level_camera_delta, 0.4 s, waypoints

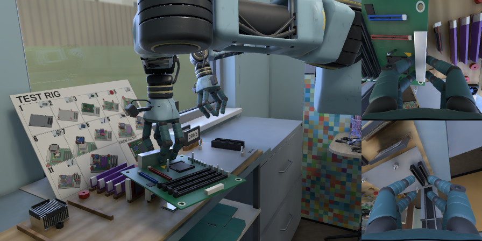R 113 208 1042, 21 93 -31, 84 0 55, 23, tips 19 -20 131, 19 19 131, -19 19 131, -19 -19 131. L -53 227 662, -2 100 -7, -66 4 75, 10, tips 18 12 129, 19 -14 131, -19 -14 130, -19 13 130. Base. Camera 342, -1 22 98, 100 5 0

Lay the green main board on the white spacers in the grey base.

R500500500500500500501t500500500i500500500m500500500r500500500 L521499555500414497490t500467478i500549454m500548455r500454458 B500500500
